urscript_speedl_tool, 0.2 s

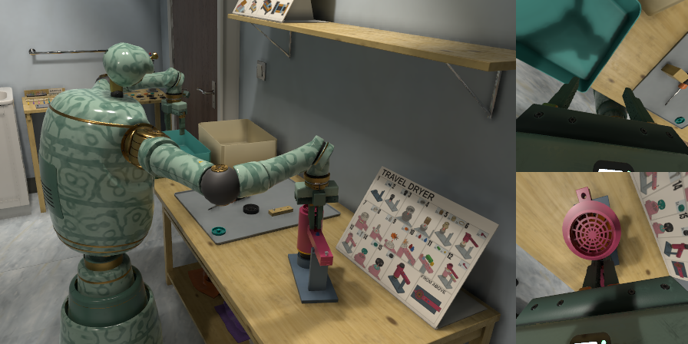R 178 619 1151, 5 100 0, 99 -5 10, 8. L -325 582 1868, 0 100 0, 74 0 -67, 80. Base. Camera 792, 1 38 93, 100 -3 0

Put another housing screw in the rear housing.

speedl(in_tool([0.000, -0.001, 0.000, -0.05, -0.02, 0.00]), a=5) # right
rq_move(211) # right
speedl(in_tool([0.000, 0.000, 0.000, 0.00, 0.00, 0.00]), a=5) # left
rq_move(69) # left
set_base([0.000, 0.000, 0.00])
